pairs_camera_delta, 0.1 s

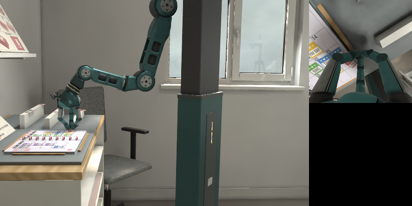R -368 99 1647, -5 94 33, 83 -15 54, 7, tips 0 -12 153, 10 6 153, -11 6 152. Base. Camera 1205, 2 -99 -12

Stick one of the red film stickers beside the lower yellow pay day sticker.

position x=+2 y=-18 z=-8 rotation rx=-1.0 ry=-1.5 rz=-0.2 grip=+1 thumb thumb_x=+0 thumb_y=+0 thumb_z=+0 index index_x=+0 index_y=+0 index_z=+0 middle middle_x=+0 middle_y=+0 middle_z=+0 | base forward=+0 left=+0 turn_left=+0.0
